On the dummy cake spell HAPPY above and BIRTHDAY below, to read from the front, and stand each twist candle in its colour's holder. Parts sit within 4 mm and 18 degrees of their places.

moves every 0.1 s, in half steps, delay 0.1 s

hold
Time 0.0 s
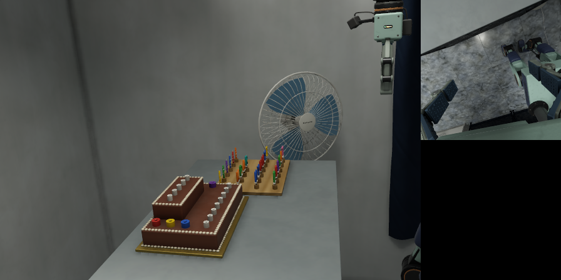C516 R605550506500600500538500592138e677467554

hold
hold
Re494500508
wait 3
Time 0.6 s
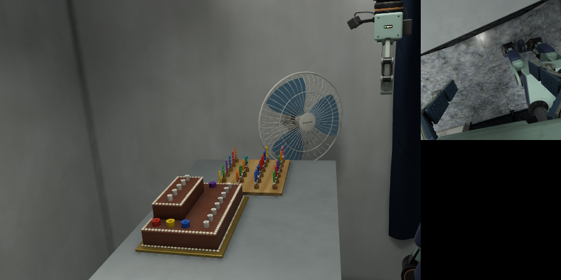C516 R605550506500600500538500592138e676467556

hold
hold
B501504501
B502508502
B503513503
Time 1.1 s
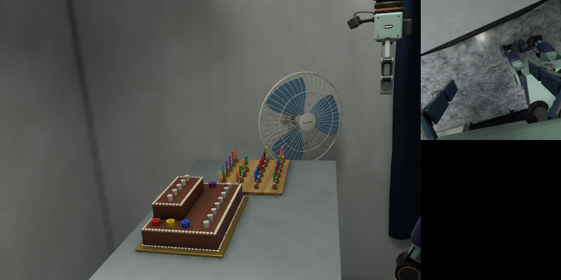C516 R605550505500600500538500592138e676467555

B504518504
B505523506
B505526507
B506529507
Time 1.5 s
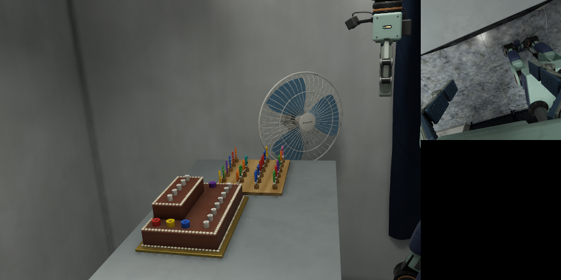C516 R601550498500600500537500593138e671467549

B507532508
B507534508
B507536509
B508537509
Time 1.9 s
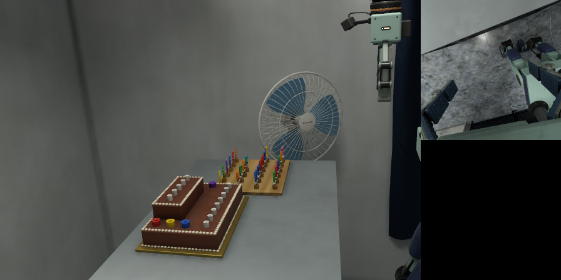C516 R593550483500600500534500594138e661467533

B508537509
B508537509
B507536509
B507535509
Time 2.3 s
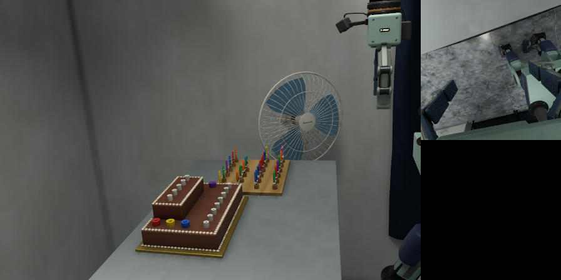C516 R587550468500600500532500595138e655467523

B507532508
B507529507
B506526506
B505522505
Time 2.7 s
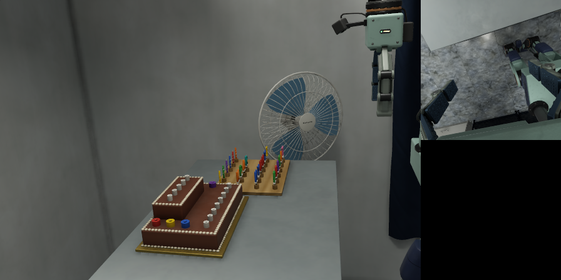C516 R581550454500600500530500595138e647467510

B504518504
B502513504
B501509503
hold
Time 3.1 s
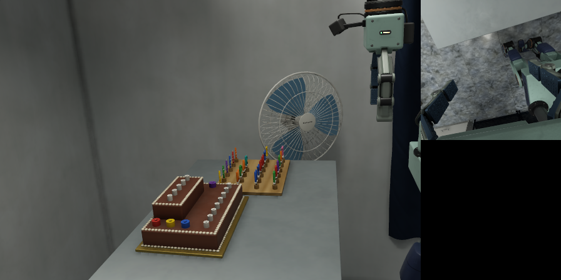C516 R577550446500600500529500596138e643467503

hold
hold
hold
hold
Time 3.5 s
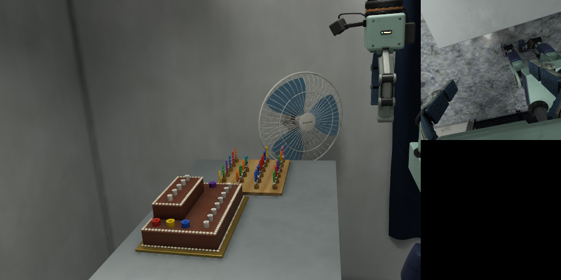C516 R577550445500600500528500596138e643467502

hold
hold
R500498500
R500488500e500488500
R500480500e500478500
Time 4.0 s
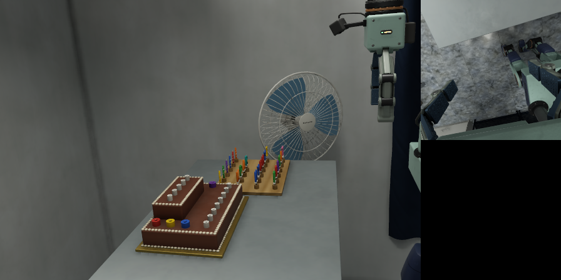C516 R577550445500600500528500596138e643467502

R500480500e500478500
R500490500
hold
hold
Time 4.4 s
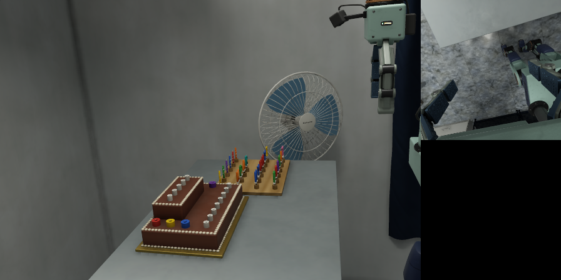C516 R577547445500600500528500596138e643463502

R494508527498508498460
R485516557495516497460
R478524582493524497460
R477528597491528495460
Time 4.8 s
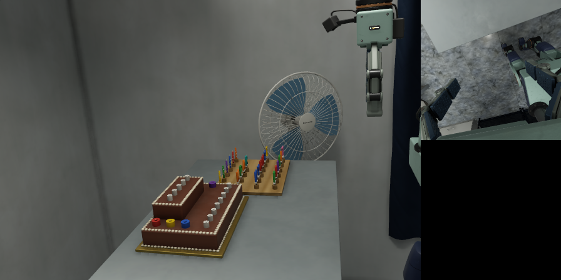C516 R574550455501600497539502592118e646464505

R475530601491530495460
R473530601493530495460
R474530603493530495460
R475530601493530497460
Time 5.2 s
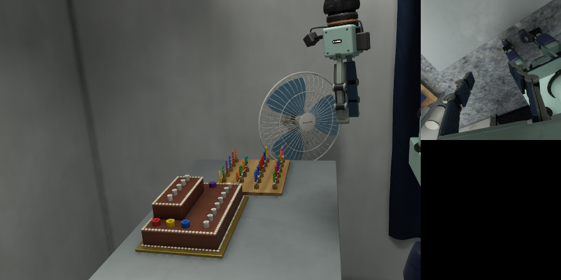C516 R569556478504599489558507581060e648464507

R475532601493530497464
R473532601493530495500
R473532601493530495500
R473530599493528497500
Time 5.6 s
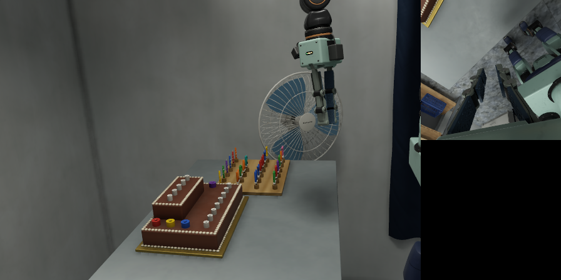C516 R564563497504598482574509567024e645464506

R473530601493530497500
R473532599493530495500
R471534602495530495500e399512473
R471534602493530495500e390522481
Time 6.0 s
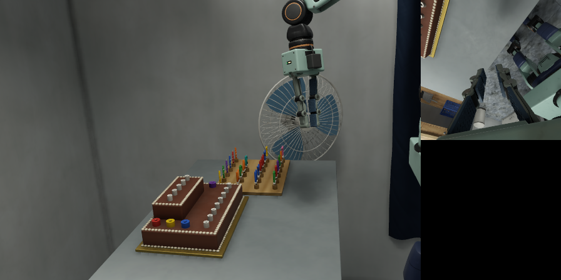C516 R559570519503597475587510548024e630464500

R473534599493528497500e391532499
R475534601493530497500e394540519
R474534603493530497500
R473534599493528495500
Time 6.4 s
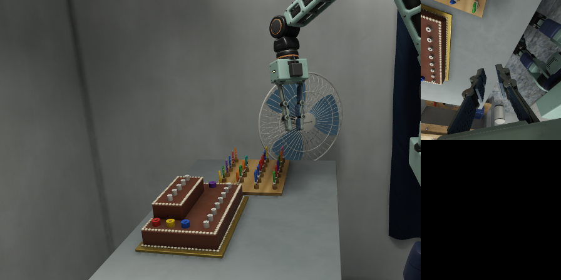C516 R552578544500595468597508524024e600474502

R473536599493530495500
R475536599493530497500
R475536599493530497500
R475538599493530497500
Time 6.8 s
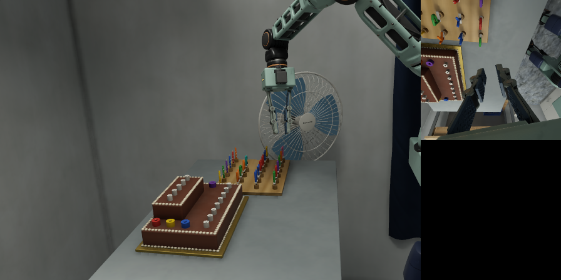C516 R548585563496593463600506505024e586484513

R473540597493530497500
R475540597493530497500
R475542597493530497500e479582588
R474544595493526497500e487588587
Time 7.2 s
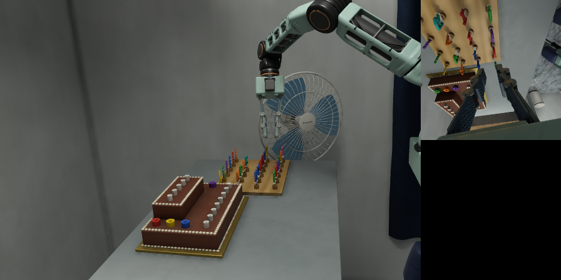C516 R542593585491591459598502482024e578500533

R476546583496516499500
R480544568
R487536545
R492528526
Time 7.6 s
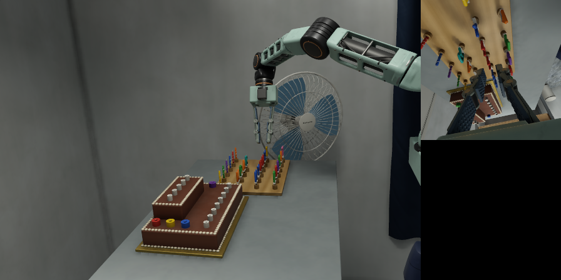C516 R538604603489589457596499473024e577521553

R494516511
hold
hold
hold
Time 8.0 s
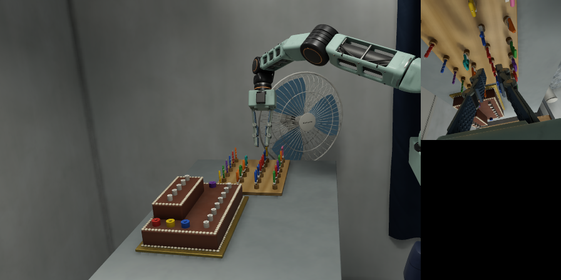C516 R537606604488590457596500473024e578524555

hold
R501522496502500500500
R501544492
R499556492
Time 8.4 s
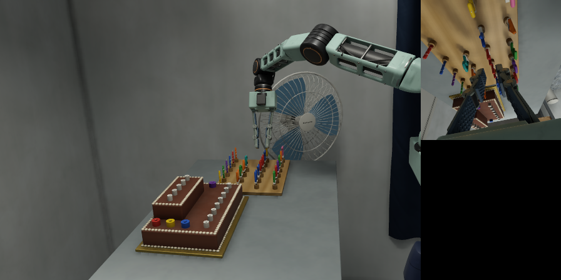C516 R538611603488590458596500473024e577524554

R500552498
R500542500
R500530500
R500520498
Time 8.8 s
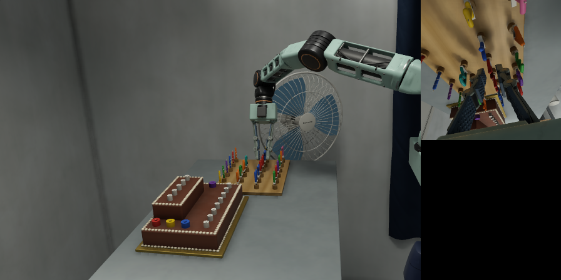C516 R537619603488590458596500473024e576528554

R500510500
hold
hold
R500500500500500500476
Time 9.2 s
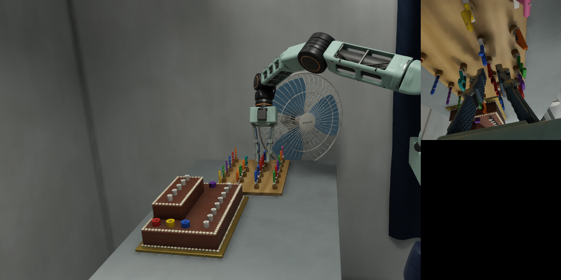C516 R537621603488590458596500473024e576529555

hold
hold
hold
hold
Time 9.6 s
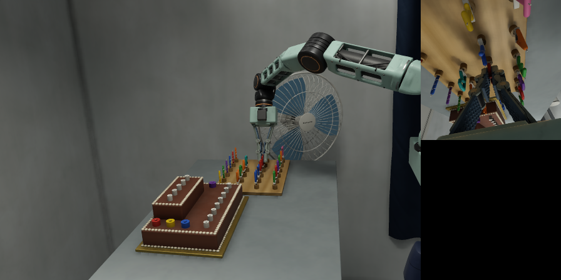C516 R537621603488590458596500473006e576529555

hold
R500496500
R500478500
R500458498
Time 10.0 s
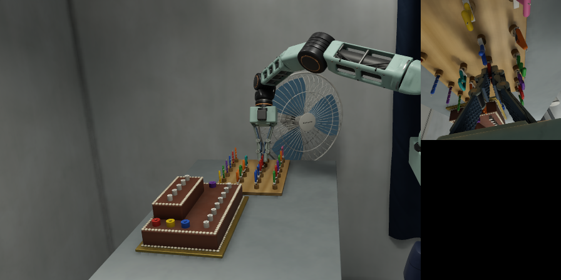C516 R537621603488590458596500473006e576529555

R493434491e499468482
R484418478e495460470
R467424457
R454440436
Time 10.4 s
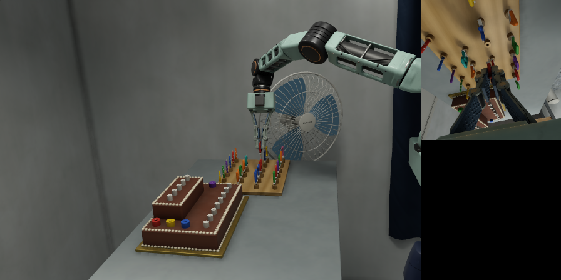C516 R535606600488590459596501473006e575522551

R442458424
R436474417
R436484415
R436490415
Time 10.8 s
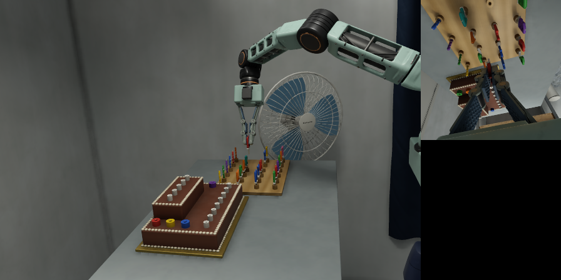C516 R522598583488590459596500473006e572513539

R436490415e481488442
R436490417e481492444
R436488415e486492450
R436490417e489496453
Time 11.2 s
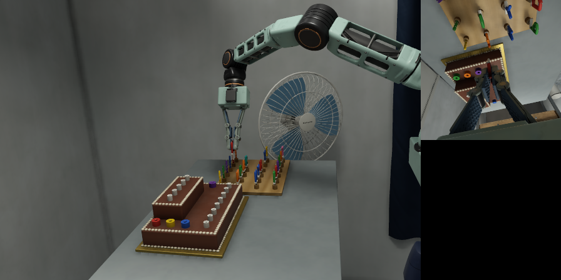C516 R506595562488590459596500473006e567510524

R436490417e489500455
R436490415e487504457
R436490415
R436490417498502502500
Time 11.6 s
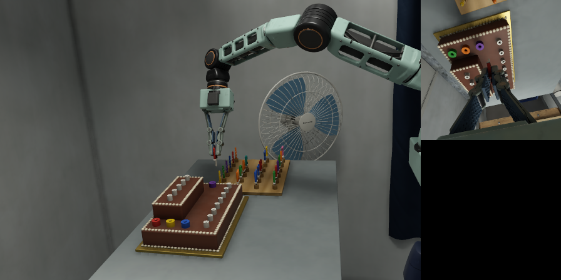C516 R494593546488590459596500473006e565510517

R436488415
R438488417
R436490417500500502500
R436492417
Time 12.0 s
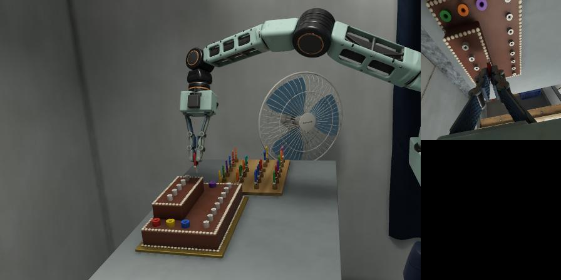C516 R478590525487590458596501472006e561514509

R439490420
R446492429
R457500442
R464508453
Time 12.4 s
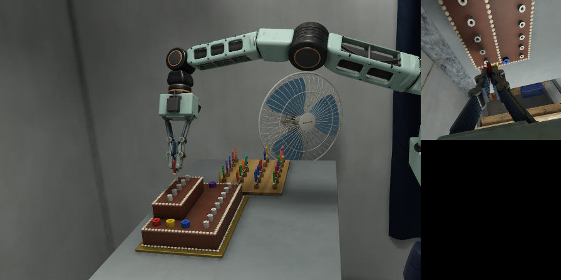C516 R467589511487590459596501472006e558521507

R478516473
R490520489
R498514498
hold
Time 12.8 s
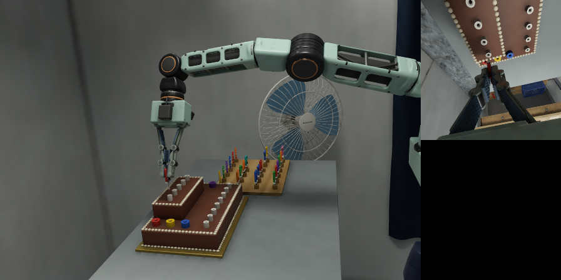C516 R463593506487590458596501472006e556527507

hold
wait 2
R500504498
R500508498
R500512498
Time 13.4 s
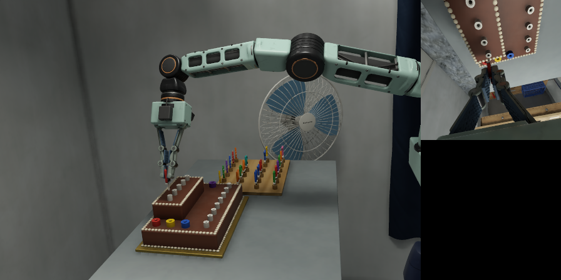C516 R463593505487590458596501472006e556527507

R502512498
R502512498
R500508498
R500510500
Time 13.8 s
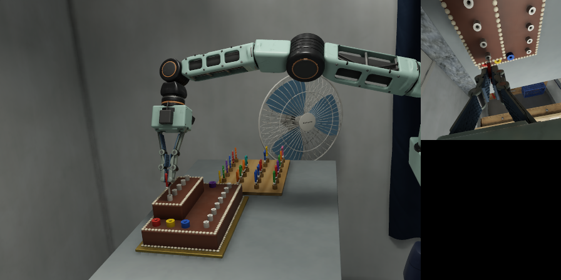C516 R463596505486590458596501472006e556527506

R500510500
R500510500
R500510500e497508492
R500514500
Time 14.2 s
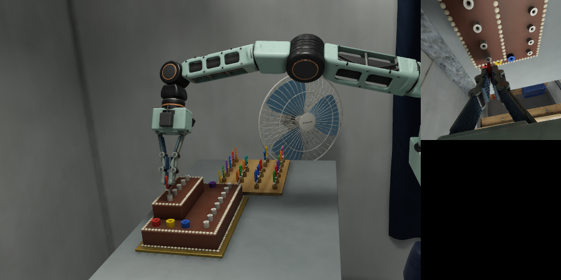C516 R463597505486590458596502472006e556527506

R500514500
R500512500
R500514500
hold
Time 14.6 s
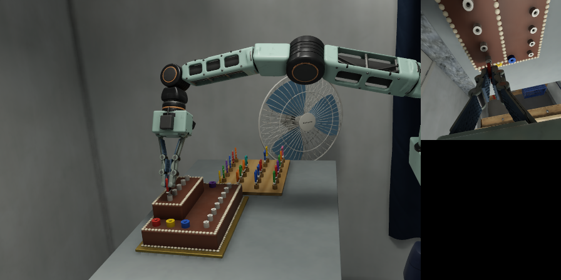C516 R463599505486590458596502472006e555529505

hold
R500500500
hold
hold
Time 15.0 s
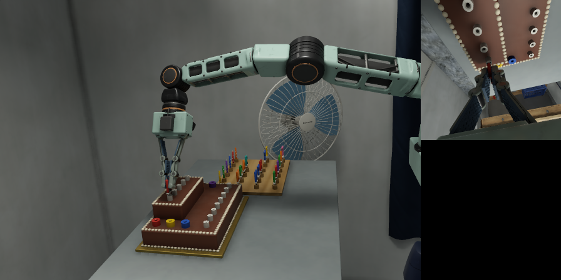C516 R463599505486590458596501472006e555529505

hold
R500500500500500500518
hold
hold
hold
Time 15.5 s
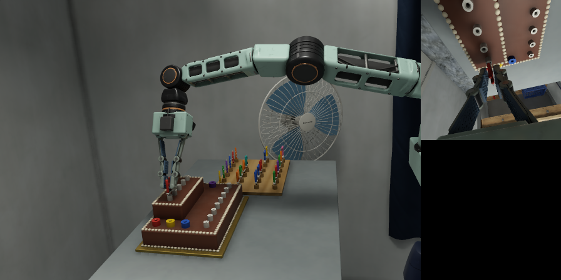C516 R463600505486590458596501472020e555529505

hold
R500486500
R500462500
R506436511
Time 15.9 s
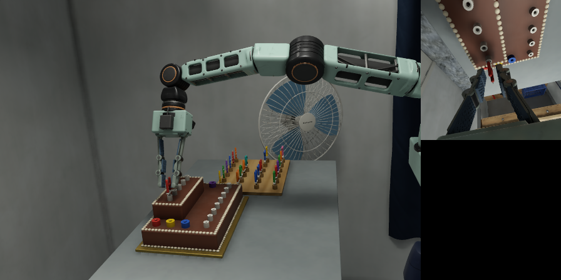C516 R463597505486590458596501472024e555528505

R516420528
R532430550
R546466572
R552498585
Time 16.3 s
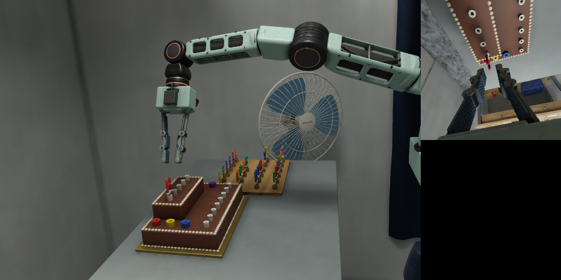C516 R468583513486590458596502472024e558520507

R555516591e513476520
R557524590502498498500e509486521
R556528588e509492529
R554530589e510494535
